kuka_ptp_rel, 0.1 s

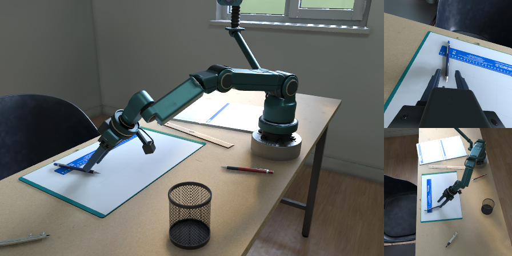R joints -19 72 44 -44 46 78, 532 30 35, 54 -34 -77, -53 -85 0, 36. Camera 465 826 439, -22 -90 -37, -97 23 1

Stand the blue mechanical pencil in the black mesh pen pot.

PTP_REL {A1 0.06, A2 0.74, A3 -0.69, A4 -0.04, A5 -0.08, A6 0.01}
